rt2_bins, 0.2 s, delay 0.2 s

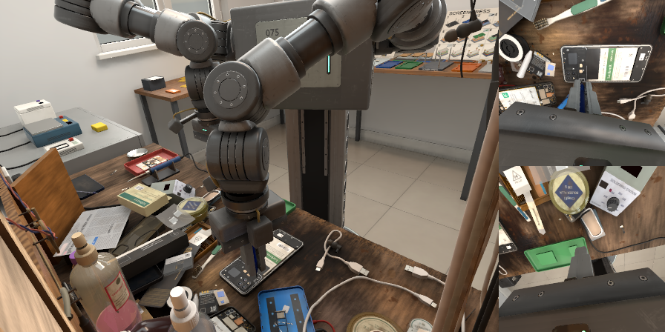R 367 -140 92, 0 0 -100, -42 -91 0, 0. L 589 31 43, 0 0 -100, -78 62 0, 8. Base. Camera 915 199 425, -80 -38 -47, -37 92 -11

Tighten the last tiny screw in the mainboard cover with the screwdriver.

0 128 128 128 128 128 128 255 128 128 128 128 127 203 255 128 128 128
